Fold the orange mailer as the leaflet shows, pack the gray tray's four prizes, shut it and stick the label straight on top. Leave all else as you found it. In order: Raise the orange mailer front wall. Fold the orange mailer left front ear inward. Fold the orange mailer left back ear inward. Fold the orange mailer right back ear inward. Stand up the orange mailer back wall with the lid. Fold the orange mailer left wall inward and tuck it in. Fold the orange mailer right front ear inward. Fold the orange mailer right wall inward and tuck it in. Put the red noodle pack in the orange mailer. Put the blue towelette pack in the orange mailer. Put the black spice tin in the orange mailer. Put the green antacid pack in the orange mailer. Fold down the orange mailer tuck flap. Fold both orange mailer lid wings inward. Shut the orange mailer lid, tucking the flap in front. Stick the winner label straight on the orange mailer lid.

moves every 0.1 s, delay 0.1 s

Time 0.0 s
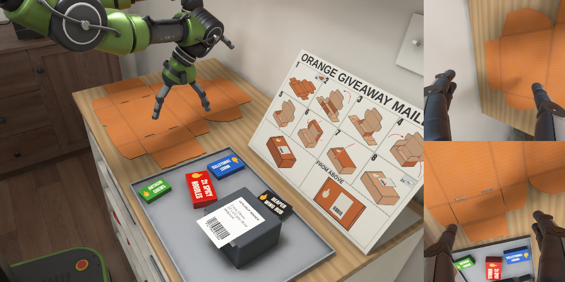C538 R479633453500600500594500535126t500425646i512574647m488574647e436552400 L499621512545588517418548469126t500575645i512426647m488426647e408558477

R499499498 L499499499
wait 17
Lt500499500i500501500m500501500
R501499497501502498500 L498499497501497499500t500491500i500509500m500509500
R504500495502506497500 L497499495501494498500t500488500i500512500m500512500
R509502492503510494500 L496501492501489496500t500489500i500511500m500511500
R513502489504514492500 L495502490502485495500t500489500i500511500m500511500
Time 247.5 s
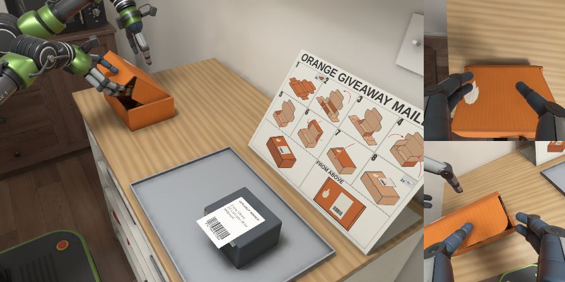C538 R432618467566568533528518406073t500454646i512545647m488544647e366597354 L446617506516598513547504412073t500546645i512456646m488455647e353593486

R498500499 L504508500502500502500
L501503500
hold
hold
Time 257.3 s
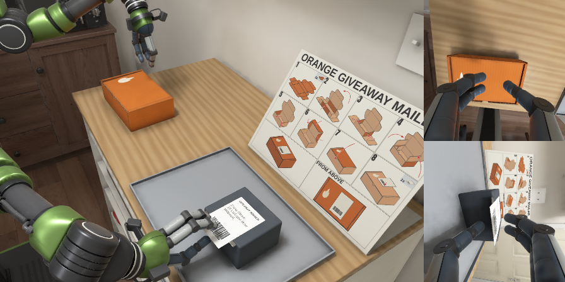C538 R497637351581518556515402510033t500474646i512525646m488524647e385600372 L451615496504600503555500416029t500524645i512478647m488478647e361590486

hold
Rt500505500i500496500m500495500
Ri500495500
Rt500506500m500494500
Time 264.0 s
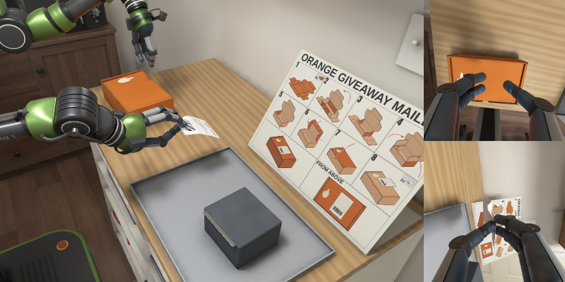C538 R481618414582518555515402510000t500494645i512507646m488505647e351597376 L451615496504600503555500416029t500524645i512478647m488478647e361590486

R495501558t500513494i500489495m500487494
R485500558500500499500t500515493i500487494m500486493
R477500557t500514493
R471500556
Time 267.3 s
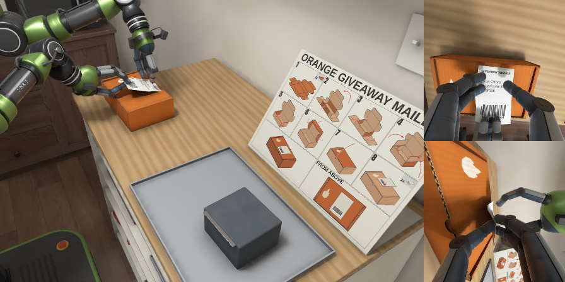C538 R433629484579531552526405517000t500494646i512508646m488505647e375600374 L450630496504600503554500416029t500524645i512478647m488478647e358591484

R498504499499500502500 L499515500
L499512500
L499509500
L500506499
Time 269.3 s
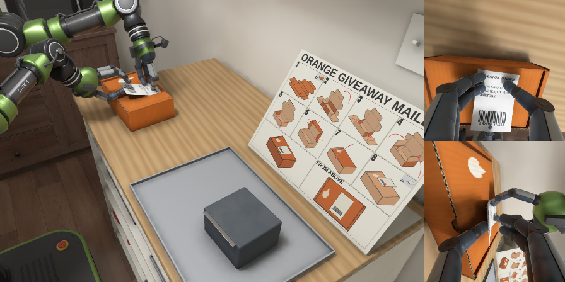C538 R432631484579534552528406518019t500481645i512518646m488517646e375600374 L450636495504600503554500416030t500524645i512477647m488478646e357592484

Rt500493500 Lm500497502
Rt500494501
hold
Rt500495502
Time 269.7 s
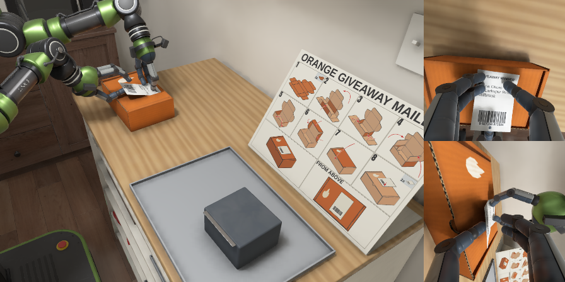C538 R433630484579534552529406518023t500479644i512519646m488519646e375600374 L450635495504600503554500416030t500524645i512476647m488478646e357592484

Li500501500
Lm500496502
Rt500496502
hold
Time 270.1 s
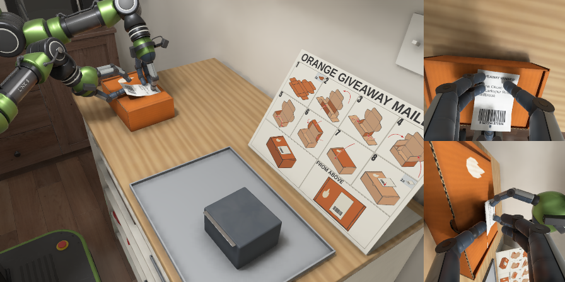C538 R432630484578534552529406518024t500478645i512519646m488519646e375600374 L450635495504600503554501416030t500524645i512477647m488478646e357592484

hold
Rt500497501
R498502498
R496502497t500498500
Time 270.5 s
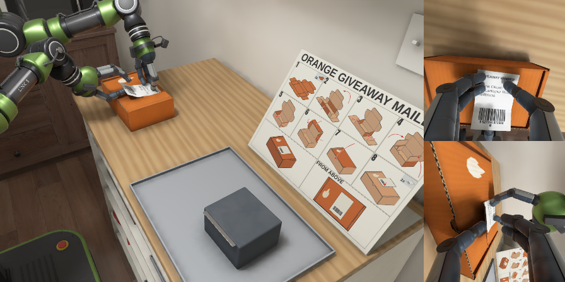C538 R432631484578534552529406518024t500478646i512519646m488519646e375600374 L450635495504600503554501416030t500524645i512477647m488478646e357592484

R493502494
R490501491t500493500i500505500m500505500 Lm500495502
R486499485t500483499i500513500m500513500
R485496477t500481499i500513500m500513500
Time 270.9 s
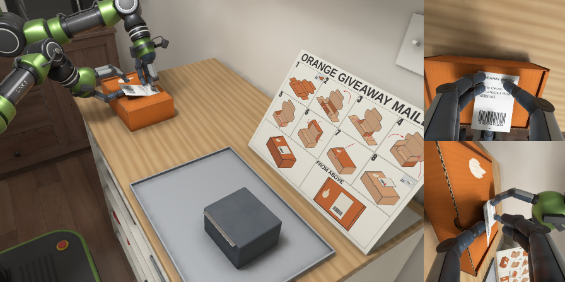C538 R430630482579534552529406518032t500475646i512523646m488524646e375600372 L451636495504600503554500416030t500524645i512477647m488477647e357592484

R486491465t500482499
R490486456t500487499
R493482448t500493500
R494480447t500505500
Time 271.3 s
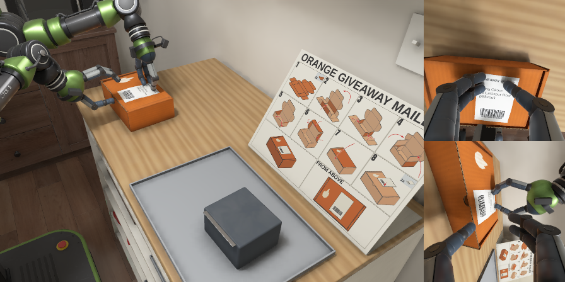C538 R426626468578534552529406518059t500457645i512533646m488533646e373598358 L451636495504600503554500416030t500524645i512477647m488477647e357592484

R495484457t500508501 Lm500495501
R497488470t500508500
R498493483t500504500
R499496491t500502500
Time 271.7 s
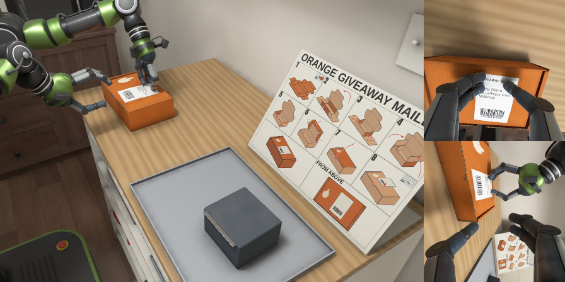C538 R425622456578534552529406518051t500464645i512533646m488533646e370595347 L451636495504600503554500416030t500524645i512477647m488476646e357592484

R499498496
hold
Lt500501501m500496502
hold
Lm500497502
hold
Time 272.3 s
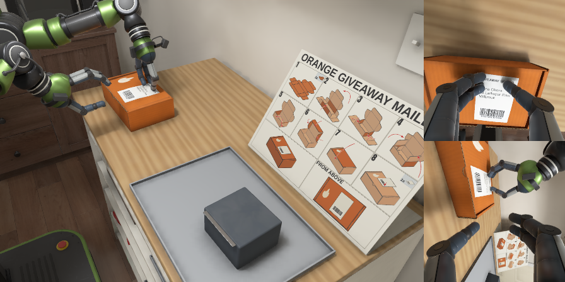C538 R425621455579534552529406518050t500466645i512533646m488533646e370594345 L451635495504600503554500416030t500524646i512477647m488477647e357592484

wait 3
Lt500501500
hold
Lt500502500
hold
Lm500496501
Lt500501500
hold
L496503499
L494502497
R499500500 L489502494
L484502491
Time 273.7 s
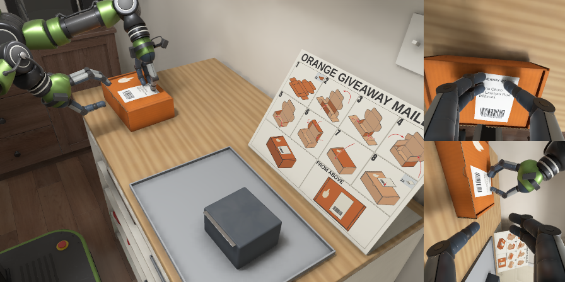C538 R425621455579534552529406518050t500466645i512533646m488533646e370594345 L450636495504600503554500416031t500525645i512477647m488476647e356592484

L480502488m500497501
L479502487t500500501m500498501
L479502486t500499500
L479502486m500499501
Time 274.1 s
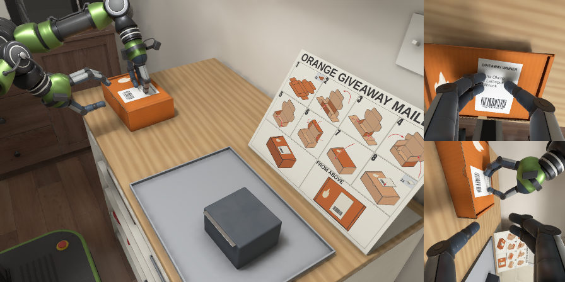C538 R425621455579534552529406518050t500466645i512533646m488533646e370594345 L444636491504600503554500416032t500525646i512477647m488475647e351595482

L479502486
L479502487
L480502488m500500501
L481502488
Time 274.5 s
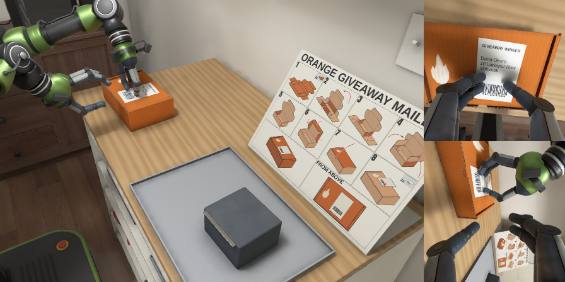C538 R425621455579534552529406518050t500466645i512533646m488533646e370594345 L438636487504600503554500416031t500524646i512477647m488476647e344597479

L484502490m500501500
L488502493
L493502496m500499500
Lm500499500
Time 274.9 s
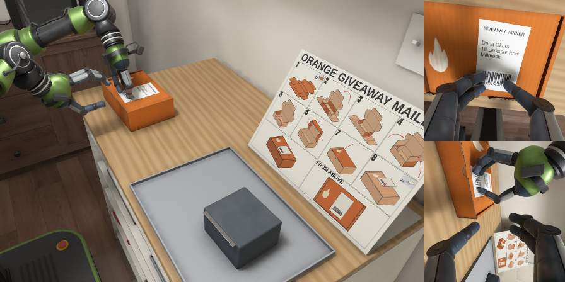C538 R425621455579534552529406518050t500466645i512533646m488533646e370594345 L433636484504600503554500416030t500524645i512477647m488477647e339598478

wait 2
L498497499
L499491500
L503479503
L507468507
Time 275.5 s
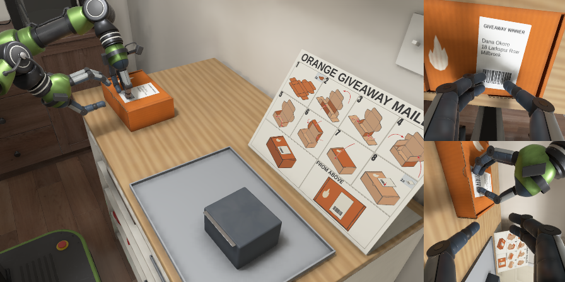C538 R425621455579534552529406518050t500466645i512533646m488533646e370594345 L432635484504600503554500416030t500524645i512477647m488477647e339598477

L513458513
L517453518t500504500i500496500m500496500
L518454519t500513500i500487500m500488500
L516461517t500514500i500485500m500486500
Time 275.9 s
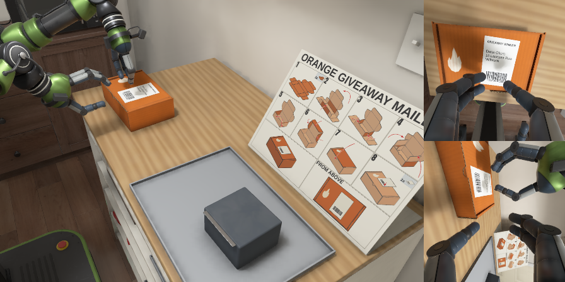C538 R425621455579534552529406518050t500466645i512533646m488533646e370594345 L437623488504600503554500416031t500525645i512477647m488476647e346596480

L511474511t500511500
L506485506
L501493502
hold
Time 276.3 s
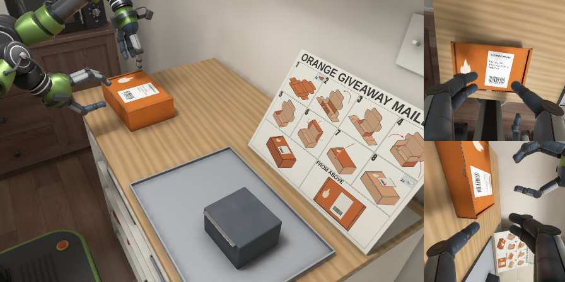C538 R425621455579534552529406518050t500466645i512533646m488533646e370594345 L442612492504600503554500416059t500539646i512463647m488463647e355593483

hold
hold
hold
hold
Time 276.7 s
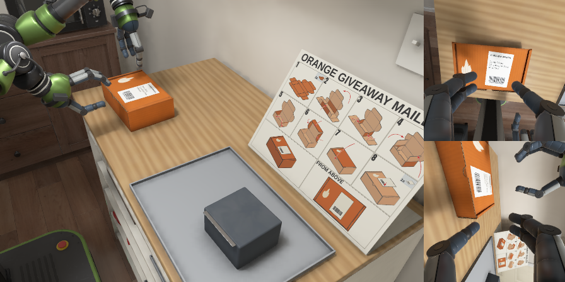C538 R425621455579534552529406518050t500466645i512533646m488533646e370594345 L441612493504600503554500416060t500539646i512462647m488462647e355593483

hold
hold
hold
hold
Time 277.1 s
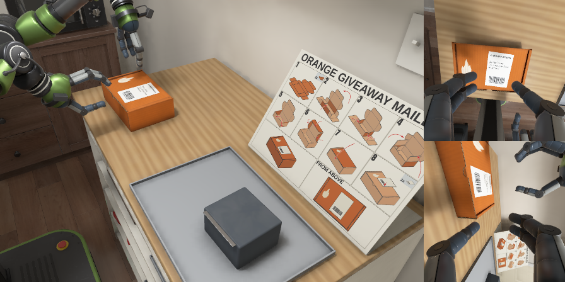C538 R425621455579534552529406518050t500466645i512533646m488533646e370594345 L442612493504600503554500416060t500539646i512462647m488462647e355593483

hold
hold
hold
hold
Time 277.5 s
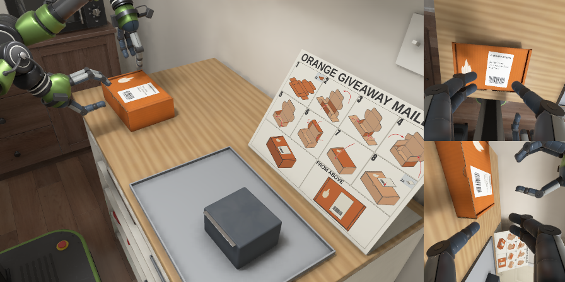C538 R425621455579534552529406518050t500466645i512533646m488533646e370594345 L442612493504600503554500416060t500539646i512462647m488462647e355593483

done
